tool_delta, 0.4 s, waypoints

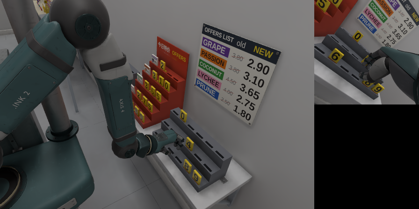R 73 588 516, 36 91 22, 78 -42 47, 21, tips 15 28 124, 24 65 125, 6 65 125. Base. Camera 688, 1 60 80, 100 -2 0

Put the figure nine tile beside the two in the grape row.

R501501500500501500501t500500500i500501500m500501500 B589500500
